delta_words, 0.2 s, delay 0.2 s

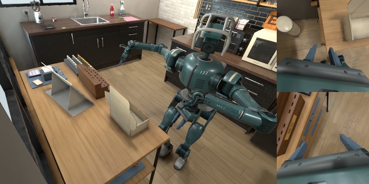R -107 714 1431, -40 91 13, 30 -1 96, 110. L 262 675 621, -39 91 -13, -30 0 95, 40. Base. Camera 875, 4 60 80, 100 -7 0

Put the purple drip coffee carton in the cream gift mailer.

R right 0 B480458526
